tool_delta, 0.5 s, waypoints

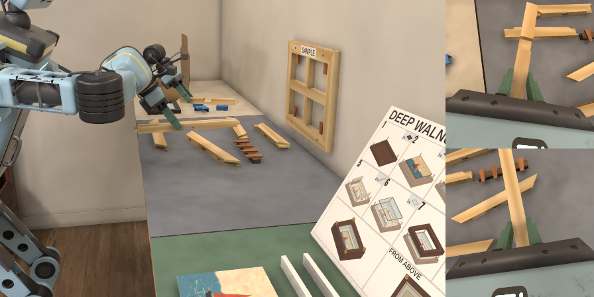R -132 339 1296, 56 82 13, 22 1 -98, 27. L -126 357 1746, 62 78 -10, -16 0 -99, 27. Base. Camera 459, 0 30 95, 100 -1 0

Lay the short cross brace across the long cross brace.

R500500500500500500487 L434594428471498537488 B500500500
